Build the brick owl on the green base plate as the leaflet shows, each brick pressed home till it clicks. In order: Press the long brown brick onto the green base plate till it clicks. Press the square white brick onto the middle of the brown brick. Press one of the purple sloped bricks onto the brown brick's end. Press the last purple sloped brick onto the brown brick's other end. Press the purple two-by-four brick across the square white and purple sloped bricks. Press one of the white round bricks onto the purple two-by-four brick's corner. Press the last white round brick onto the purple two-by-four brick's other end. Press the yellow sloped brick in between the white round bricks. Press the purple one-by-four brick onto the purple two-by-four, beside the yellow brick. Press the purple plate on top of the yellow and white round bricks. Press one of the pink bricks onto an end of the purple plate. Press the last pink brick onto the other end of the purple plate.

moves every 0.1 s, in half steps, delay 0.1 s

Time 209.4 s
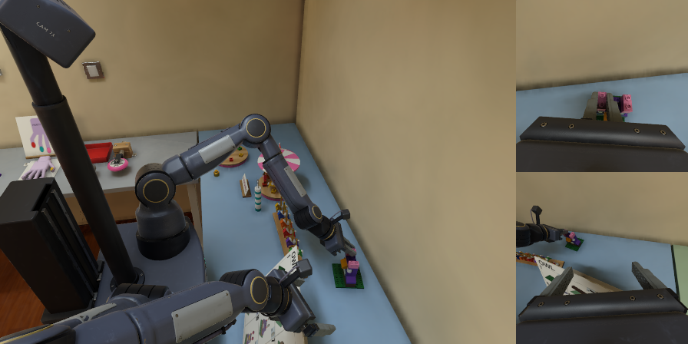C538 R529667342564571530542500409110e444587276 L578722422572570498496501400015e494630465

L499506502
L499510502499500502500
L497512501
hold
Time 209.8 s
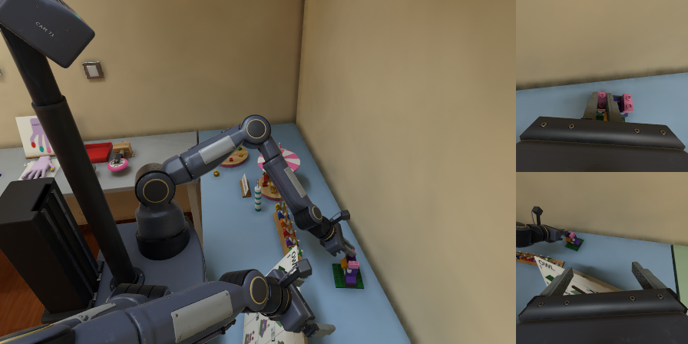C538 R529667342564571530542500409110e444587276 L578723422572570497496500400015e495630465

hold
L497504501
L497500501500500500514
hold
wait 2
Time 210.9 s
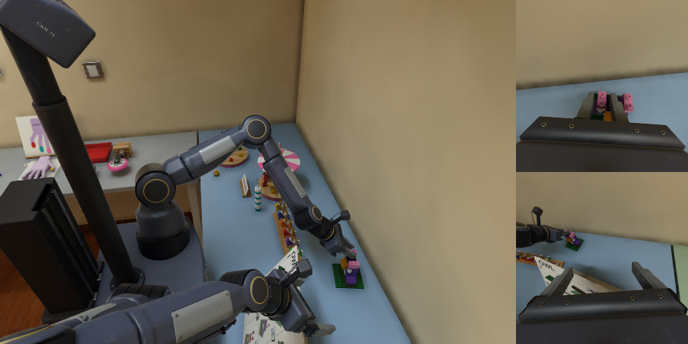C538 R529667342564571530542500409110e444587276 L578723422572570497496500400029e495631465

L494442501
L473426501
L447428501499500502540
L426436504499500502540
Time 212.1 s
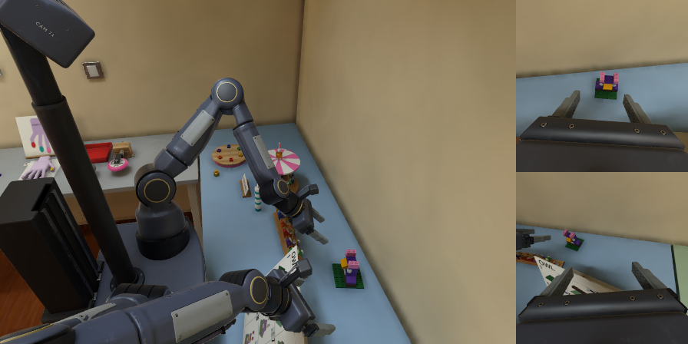C538 R529667342564571530542500409110e444587276 L551698423571571497496500400088e476604472

hold
hold
hold
hold
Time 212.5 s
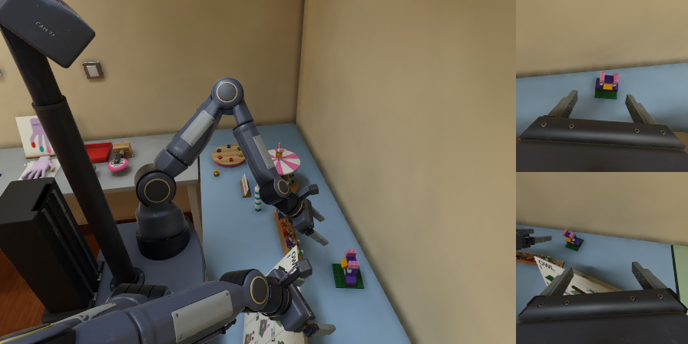C538 R529667342564571530542500409110e444587276 L551698423570571497496500400090e476604471

hold
hold
hold
hold
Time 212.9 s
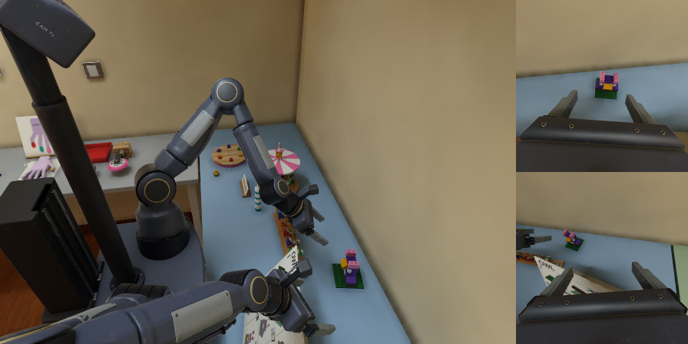C538 R529667342564571530542500409110e444587276 L551698423570571497496500400090e476604471

done
